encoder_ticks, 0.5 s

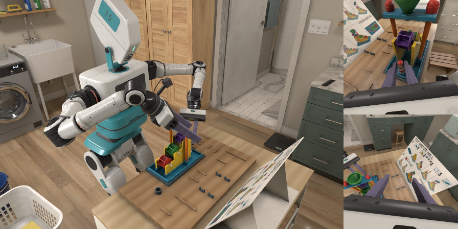R joints 101 47 -71 82 -74 74 -14, 601 -168 329, 43 56 -70, 80 -60 0, 80. L joints 80 56 -90 121 -97 36 -3, 457 41 94, 30 -71 -64, -92 -40 1, 25. Torso joints 323. Camera 987 -792 832, -52 69 -51, 81 59 -3
3202,2588,1240,2983,1204,2892,1884,80,2954,2687,1028,3426,946,2453,2020,25,323

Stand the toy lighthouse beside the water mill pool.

3202,2588,1240,2983,1205,2892,1884,80,2947,2685,1026,3425,936,2448,2022,15,323
